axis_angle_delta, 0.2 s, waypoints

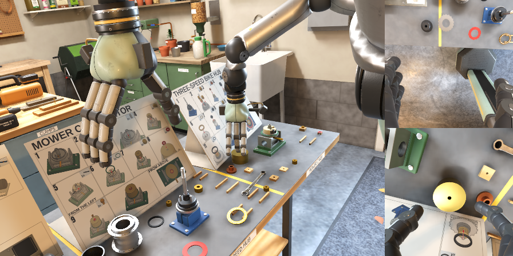R 586 -125 73, 0 -1 -100, -50 86 -1, 73, tips 0 -46 145, 23 103 129, 0 45 146, -23 103 129. L 386 398 360, -1 0 -100, 0 -100 0, 126, tips 0 76 145, 23 -74 147, 0 -74 147, -23 -74 147. Base. Camera 23 641 535, 66 -65 -39, -73 -68 -11

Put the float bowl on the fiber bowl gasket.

right position: -0.1 0.1 -1.2; rotation: -0.11 0.11 0.99 0.5; gripper: 7.2; thumb: 0.0 0.0 0.0; index: 0.0 0.0 0.0; middle: 0.0 0.0 0.0; ring: 0.0 0.0 0.0
left position: 0.0 0.0 0.0
base: 0.0 0.0 0.0
